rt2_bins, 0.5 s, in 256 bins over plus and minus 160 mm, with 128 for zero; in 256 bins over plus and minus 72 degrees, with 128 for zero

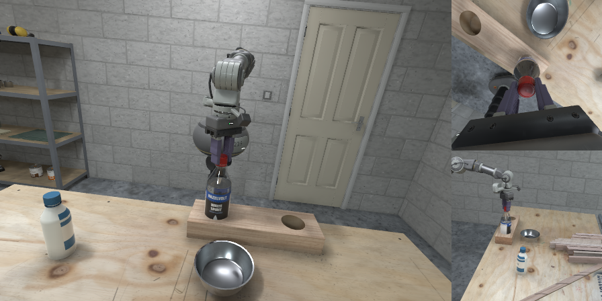R 537 -453 245, 0 0 -100, 3 -100 0, 34. Camera 986 -847 484, -70 63 -34, 64 76 9

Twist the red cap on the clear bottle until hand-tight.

0 128 128 128 128 128 128 87
